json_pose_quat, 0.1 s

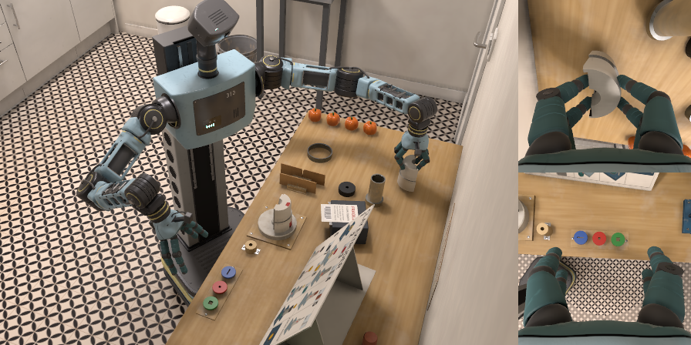R 513 -356 167, 41 28 -87, 57 -82 0, 112, tips 19 -66 131, 19 66 131, -19 66 131, -19 -66 131. L 565 459 100, 0 0 -100, -69 -72 0, 30, tips 19 22 129, 19 -24 130, -19 -24 130, -19 24 130. Base. Camera 1392 -738 1291, -61 43 -67, 58 81 -1
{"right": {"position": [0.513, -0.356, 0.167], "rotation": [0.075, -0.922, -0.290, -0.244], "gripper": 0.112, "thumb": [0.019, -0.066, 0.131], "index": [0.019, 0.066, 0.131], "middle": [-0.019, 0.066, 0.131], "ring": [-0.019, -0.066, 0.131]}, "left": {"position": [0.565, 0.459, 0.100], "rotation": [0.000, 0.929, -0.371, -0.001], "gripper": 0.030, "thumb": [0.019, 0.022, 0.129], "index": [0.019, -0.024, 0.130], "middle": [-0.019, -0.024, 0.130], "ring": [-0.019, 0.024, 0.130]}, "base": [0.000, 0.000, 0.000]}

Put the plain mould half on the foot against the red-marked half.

{"right": {"position": [0.512, -0.357, 0.167], "ring": [-0.019, -0.067, 0.130]}, "left": {"position": [0.534, 0.431, 0.139], "rotation": [0.000, 0.923, -0.386, -0.002], "gripper": 0.015, "thumb": [0.019, 0.001, 0.120], "index": [0.019, 0.011, 0.113], "middle": [-0.019, 0.013, 0.112], "ring": [-0.019, -0.012, 0.112]}}
